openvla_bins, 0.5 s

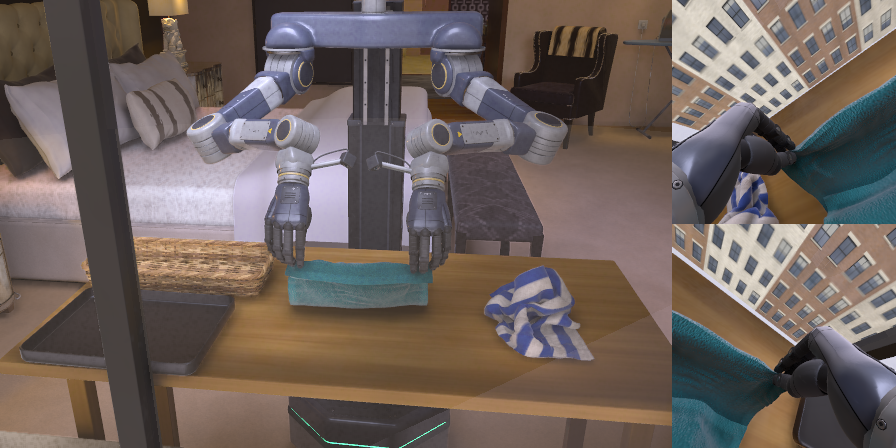R -70 65 1148, 1 94 35, -11 35 -93, 0, tips 15 40 125, 19 53 126, 3 50 125, -13 47 122, -28 49 109. L 150 75 1131, 1 93 36, 11 -36 93, 0, tips 15 -37 126, 22 -51 126, 5 -52 126, -13 -47 121, -27 -49 110. Base. Camera 617, -1 -93 -36

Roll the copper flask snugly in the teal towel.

135 77 178 121 131 131 0 128 128 128 128 128 128 128 128 128 128 128 128 128 128 128 134 80 176 121 130 130 0 128 128 128 128 128 128 128 128 128 128 128 128 128 128 128 128 128 128
